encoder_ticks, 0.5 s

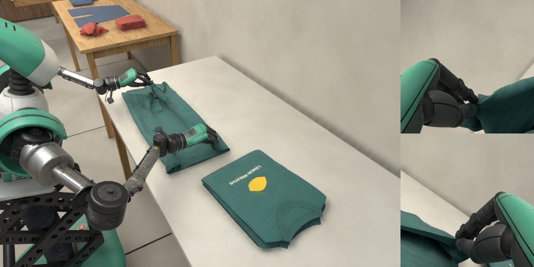R joints 77 65 -81 115 -13 -50 95, 655 -231 61, 69 -1 -72, 72 0 69, 0, tips 16 38 125, 23 50 126, 7 48 126, -13 47 121, -27 49 109. L joints 59 83 -67 129 -43 -40 102, 583 248 110, 86 0 -52, -49 33 -81, 0, tips 15 -42 125, 22 -54 127, 2 -48 124, -12 -47 121, -28 -49 109. Torso joints 150. Base. Camera 202 -1044 793, 36 72 -60, 88 -47 -4
2923,2788,1132,3354,1899,1481,3124,0,16,38,125,23,50,126,7,48,126,-13,47,121,-27,49,109,2719,2998,1281,3518,1553,1592,3209,0,15,-42,125,22,-54,127,2,-48,124,-12,-47,121,-28,-49,109,150,0,0,2048

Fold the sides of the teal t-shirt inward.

2923,2792,1130,3358,1918,1480,3112,0,20,76,106,18,28,115,5,37,119,-13,47,121,-27,50,109,2719,3010,1279,3532,1612,1605,3177,0,20,-78,105,19,-29,115,4,-40,120,-12,-47,121,-28,-50,109,150,0,0,2048
